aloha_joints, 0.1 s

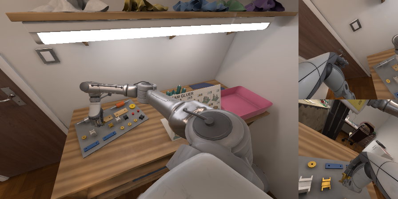R joints 63 32 -54 69 106 -96 -92, 639 -121 86, -3 2 -100, -75 66 3, 13, tips 16 35 134, 25 63 134, 7 64 134, -13 48 84. L joints 82 57 -49 120 69 -99 75, 633 150 438, 0 0 -100, -100 0 0, 104, tips 9 10 133, 25 -112 135, 6 -113 135, -11 -113 131. Torso joints 751. Base. Head -44 41. Camera 118 -58 658, 54 -53 -66, -70 -72 0
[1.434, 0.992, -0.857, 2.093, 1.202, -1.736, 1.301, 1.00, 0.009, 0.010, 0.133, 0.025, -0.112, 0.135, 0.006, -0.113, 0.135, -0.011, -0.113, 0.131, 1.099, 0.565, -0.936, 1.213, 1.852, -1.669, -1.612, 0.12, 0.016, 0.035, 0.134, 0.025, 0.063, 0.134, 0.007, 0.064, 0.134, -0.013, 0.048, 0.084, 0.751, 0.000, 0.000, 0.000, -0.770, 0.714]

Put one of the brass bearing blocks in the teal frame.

[1.434, 0.992, -0.857, 2.094, 1.202, -1.736, 1.302, 1.00, 0.009, 0.010, 0.133, 0.025, -0.112, 0.135, 0.006, -0.113, 0.135, -0.011, -0.113, 0.131, 1.101, 0.579, -0.928, 1.234, 1.860, -1.672, -1.592, 0.00, 0.019, 0.066, 0.120, 0.023, 0.051, 0.129, 0.006, 0.051, 0.128, -0.013, 0.049, 0.085, 0.751, 0.000, 0.000, 0.000, -0.770, 0.714]
